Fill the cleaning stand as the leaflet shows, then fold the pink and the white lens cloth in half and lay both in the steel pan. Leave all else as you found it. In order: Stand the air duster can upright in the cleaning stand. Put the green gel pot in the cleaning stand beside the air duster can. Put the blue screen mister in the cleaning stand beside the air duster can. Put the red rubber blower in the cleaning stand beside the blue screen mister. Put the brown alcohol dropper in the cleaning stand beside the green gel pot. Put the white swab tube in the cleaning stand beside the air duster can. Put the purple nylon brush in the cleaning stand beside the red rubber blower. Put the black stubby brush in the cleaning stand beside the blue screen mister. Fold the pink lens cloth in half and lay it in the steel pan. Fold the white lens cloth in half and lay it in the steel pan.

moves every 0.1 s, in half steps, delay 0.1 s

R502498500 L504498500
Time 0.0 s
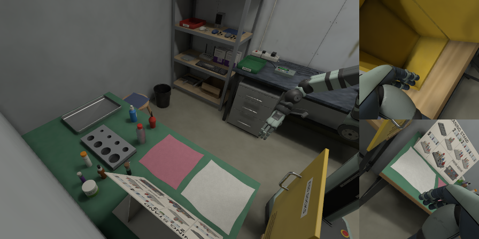C543 R620660398501600500422500437081t513490603i518589604m503590605r489590602e680567392 L652649284500600501578499562081t513510603i518411604m503411605r489410602e735577285

R502494500 L502494500
R504484500e498486500 L502484500e498486500
R504468500e496468500 L504470500e498470500
R504454500e498458500 L504456500e498458500
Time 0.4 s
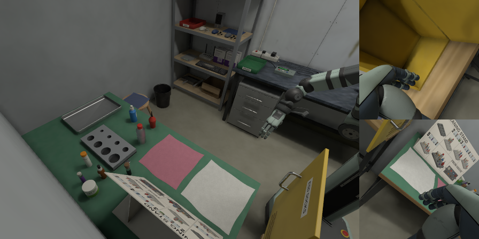C543 R619657398501600500422500437081t513490603i518589604m503590605r489590602e681566392 L652646284501600500578499562081t513510603i518411604m503411605r489410602e735576285

R504446500e504456498 L504446500e500456502
R502448500e504456498 L502448500e500458502
R502456500e498460500 L502456498e498460500
R502456500e498460500 L502458498e498460500
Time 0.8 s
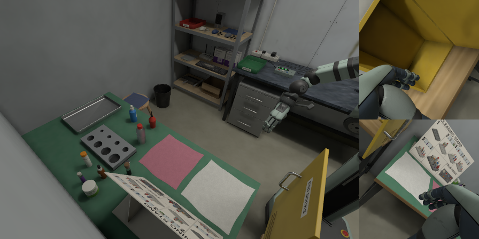C543 R620646398501600500422500437081t513490603i518589604m503590605r489590602e682557392 L652636284500600500578499562081t513510603i518411604m503411605r489410602e735566285

R502458498e498460500 L504458500e498460500
R504458498e498460500 L504458500e498460500
R504458500e496460500 L504460500e498460500
R504458500e496460500 L504458500e498460500
